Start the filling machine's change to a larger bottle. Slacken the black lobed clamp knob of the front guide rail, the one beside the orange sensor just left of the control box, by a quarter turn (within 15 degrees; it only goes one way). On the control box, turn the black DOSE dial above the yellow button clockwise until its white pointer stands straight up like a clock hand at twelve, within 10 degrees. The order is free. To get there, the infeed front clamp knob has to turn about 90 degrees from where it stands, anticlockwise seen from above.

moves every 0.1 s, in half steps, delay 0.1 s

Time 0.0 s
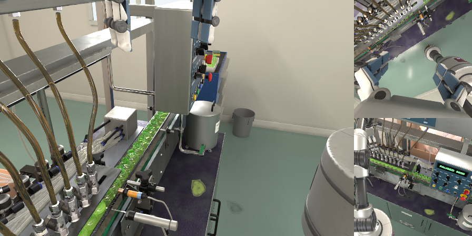C528 R496522348500600500586500551120e574478364

hold
R500510507
R498524521500500500495
R497540537
R496554545500498500488
R495566554500496500500
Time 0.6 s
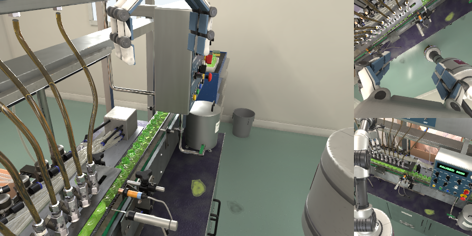C528 R496528354500600500586500551114e575477366

R495574562500494500484
R492578567500494500500
R492578567500494500487
R490578565502492501500
R491580564502492501483
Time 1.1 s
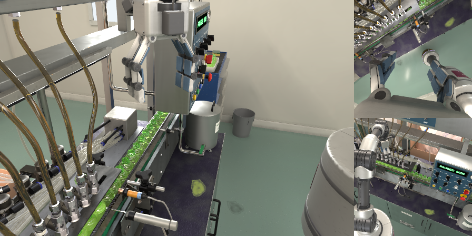C528 R494549371500600499583500556091e575476373

R491580564500492500500
R488580564500492500487
R488580562502494501500
R489580560502494501492
R489580560500492500500
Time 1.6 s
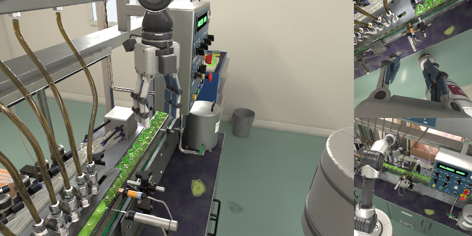C528 R491571388500600500579500562068e569482380

R486582560500492500500
R486586558502492501500
R485586555502492501500
R484584549502492501500
R484588549500492500500
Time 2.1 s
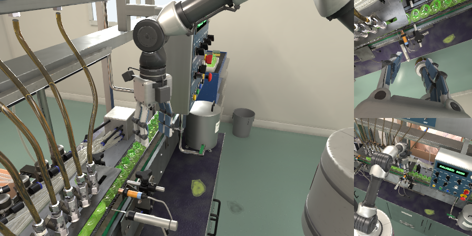C528 R487595404500600500574500568066e560493389

R482590545500494500500
R481592540501496503500
R482588531501498503500
R484580523
R486562514
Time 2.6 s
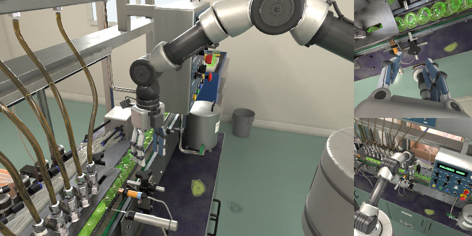C528 R482619415500600499570500571066e551512396

R487546508
R492526504
R497510501
hold
hold
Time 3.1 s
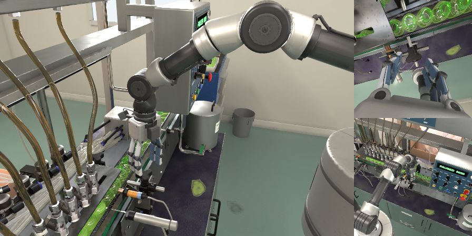C528 R480628417500600500571500571066e548521398

R500502500
R497514505
R492528509500500500497
R492540509
R494544506500500500496
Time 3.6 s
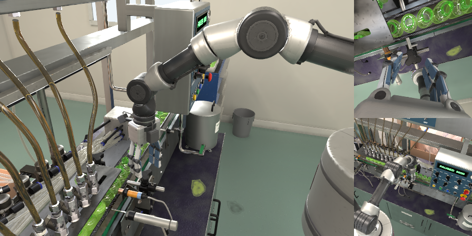C528 R479632418500600500570500571063e547525399

R498536503
R499522502
R500510500
hold
hold
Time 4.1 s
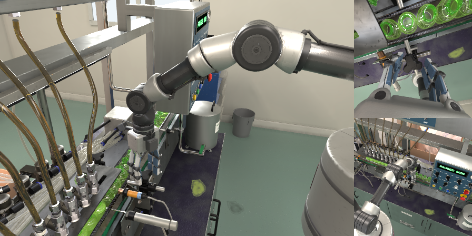C528 R478639419500600500570500571060e546532399

R500500500500500500460
R500500500500500500460
R500500500500500500460
R500500500500500500460
R500500500500500500490
R500500500500500500490
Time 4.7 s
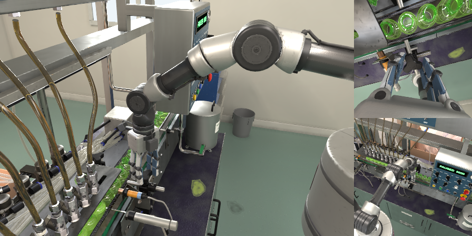C528 R478639419500600500570500571050e546532399

R500500500500500500490
hold
R500500500500498500500
R500500500500488500500
R500500500500472500500
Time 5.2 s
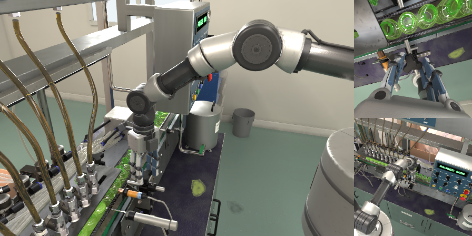C528 R478639419500600500570500571049e546532399

R498500499500452500500
R497500501500430500500
R497500501500414500500
R497500501500406500500
R497500501500402500500
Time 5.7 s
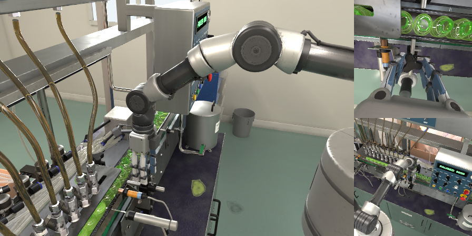C528 R478639419500600500530500595049e545532399

R498500499502402501500
R498500499502404501500
R498500499502410501500
R500500500500428500500
R500500500500448500500
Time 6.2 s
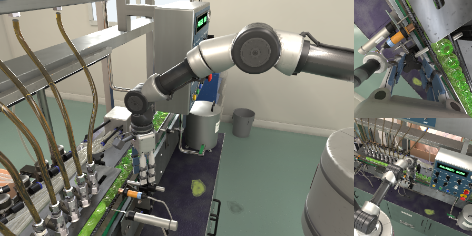C528 R477639419500600500445500584049e545533399

R502500501500472500500
R502500501500490500500
hold
hold
R501500503500500500512
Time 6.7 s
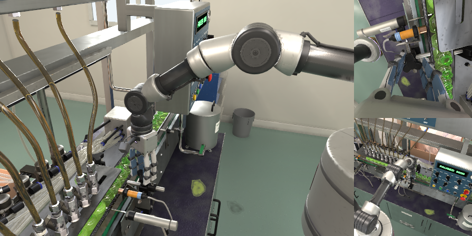C528 R477639418500600500426500567049e545533399

hold
hold
hold
hold
hold
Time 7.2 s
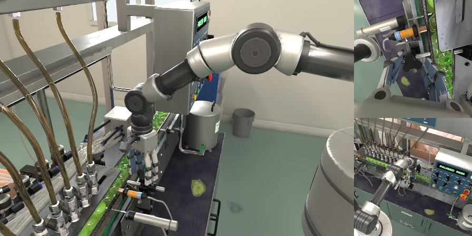C528 R477639419500600500426500567061e545533399

R500490500
R500474500501500503500
R502460501502496511500
R508454503503492521503
R519448508506492528500
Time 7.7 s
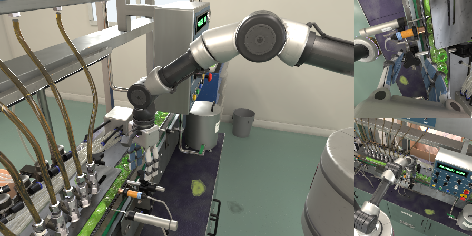C528 R477633419494600501425495566061e547527399

R534444513511494531500
R547442519514498533500
R559442523515502532500
R568440528517504533500
R574438533517504533500
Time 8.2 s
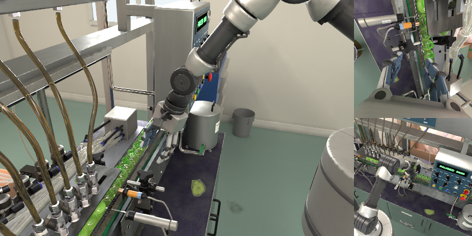C528 R489617424464592512430464562064e560497399

R575438536517506533493
R575436538514506533500
R572440541511504534486
R568444543507502536500
R564450545503500536491
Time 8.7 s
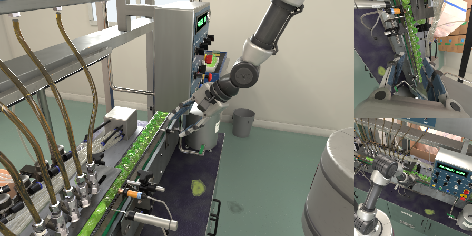C528 R509599434436573525449436557050e578479401

R563456547500498536500
R559460549500496536492
R556466549502496537500
R554468553502496537500
R550468555503498538500
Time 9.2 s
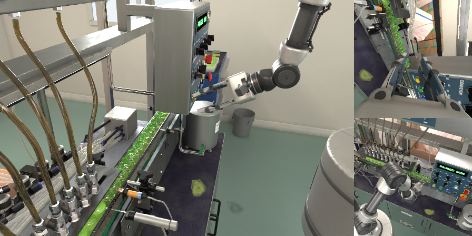C528 R526587446415546524473421555039e592477415

R545468559505498539500
R540470563508500539500
R532474564507502536500
R520478559508502532500
R509484552507500526500
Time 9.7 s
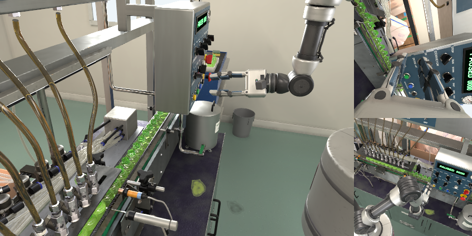C528 R536578462404512525502414551039e602487435

R501492539504500519500
R498496525502500511500
R499498512
hold
R500502500
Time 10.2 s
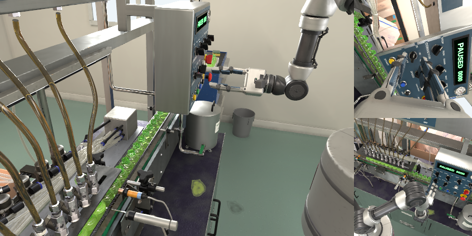C528 R537576470403500525513413548039e603494442

hold
hold
R477498506500500500493
R458496513500500500488
R453498512
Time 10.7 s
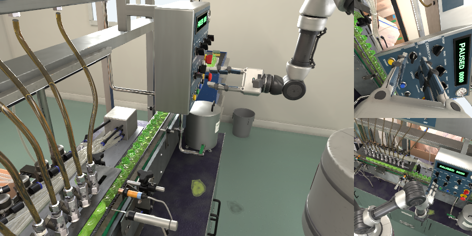C528 R533575471403500525513413548034e602495442

R462500511500500500493
R474500507
R482498505
hold
R497500501
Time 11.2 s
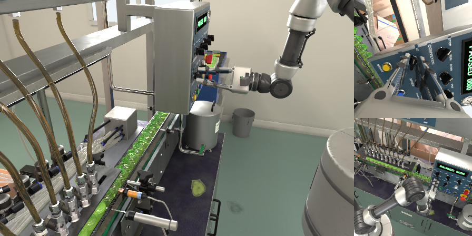C528 R525575473403500525513413548024e596496440

R502500501500500500476
hold
R500500500
hold
hold
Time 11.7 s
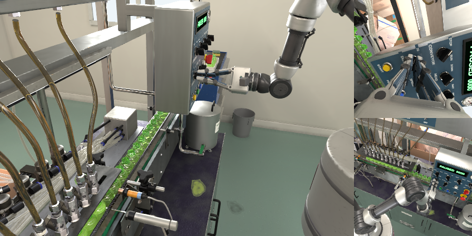C528 R525576473403500525512413548009e596496440

hold
R500498500496500502500
R500498500477500506500
R500498500455500513500
R500498500432500519500
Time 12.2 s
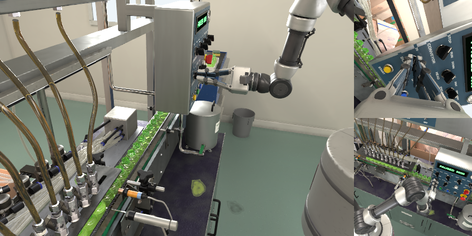C528 R525576473403500525515420559009e596496440

R500498500415500523500
R500498500410500524500
R500498500418500522500
R500498500436500517500
R502498501456500512500
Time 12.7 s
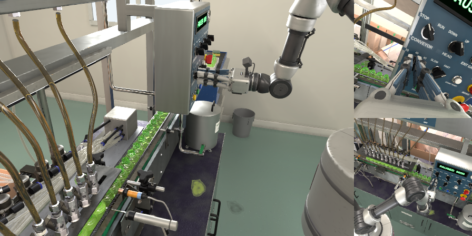C528 R525576473403500525525485596009e596496440

R502498501477500506500
hold
hold
R502498501500500500515
hold
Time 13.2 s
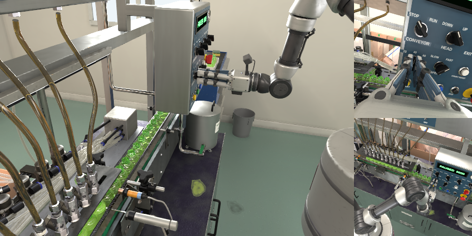C528 R525576473403500525525501597009e596496440

hold
hold
R498502499
hold
R503500499500500500513
R515500496
